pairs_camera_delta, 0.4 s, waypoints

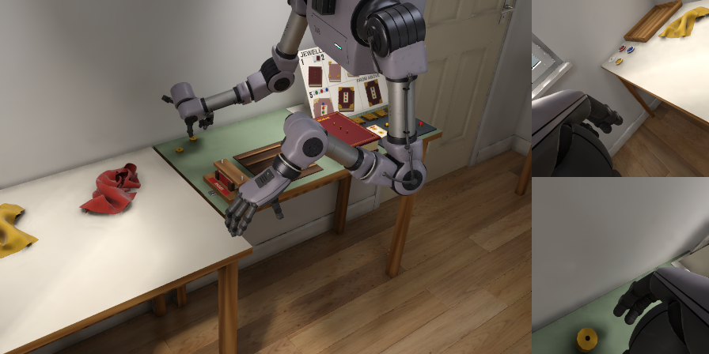R -250 -173 2018, -10 78 62, 50 -50 70, 55, tips 15 12 124, 24 82 125, 5 82 125, -11 40 66, -27 38 59. L -24 95 1246, -4 83 55, 94 -16 31, 96, tips 15 12 123, 26 -105 124, 5 -106 125, -16 -106 122, -40 -102 103. Base. Camera 1039, 4 -83 -55

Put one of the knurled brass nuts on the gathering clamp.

R: position x=-3 y=+0 z=+3 rotation rx=+0.3 ry=-0.2 rz=+0.4 grip=-1 thumb thumb_x=+0 thumb_y=+0 thumb_z=+0 index index_x=+0 index_y=+0 index_z=+0 middle middle_x=+0 middle_y=+0 middle_z=+0 ring ring_x=+0 ring_y=+0 ring_z=-1 little little_x=+0 little_y=+0 little_z=+0 | L: position x=+0 y=+0 z=+0 rotation rx=+0.0 ry=+0.0 rz=+0.0 thumb thumb_x=+0 thumb_y=+0 thumb_z=+0 | base forward=+0 left=+0 turn_left=+0.0
